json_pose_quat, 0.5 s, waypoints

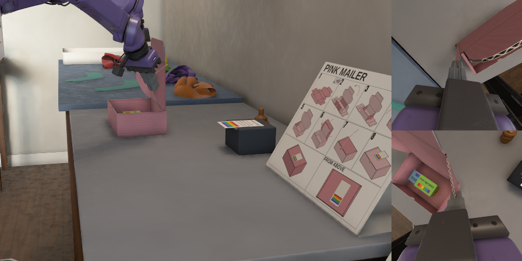R 571 -153 166, 41 42 -81, 71 -70 0, 2. L 582 143 196, 13 -12 -98, -70 -71 0, 2. Base. Camera 304 -1638 401, 25 94 -24, 97 -26 1
{"right": {"position": [0.571, -0.153, 0.166], "rotation": [0.119, -0.878, -0.365, -0.286], "gripper": 0.002}, "left": {"position": [0.582, 0.143, 0.196], "rotation": [0.033, 0.922, -0.377, 0.084], "gripper": 0.002}, "base": [0.000, 0.000, 0.000]}

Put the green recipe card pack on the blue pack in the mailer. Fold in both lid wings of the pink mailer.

{"right": {"position": [0.547, -0.118, 0.160], "rotation": [0.029, -0.938, -0.088, -0.333], "gripper": 0.000}, "left": {"position": [0.564, 0.119, 0.192], "rotation": [0.003, 0.990, -0.074, 0.117], "gripper": 0.000}}
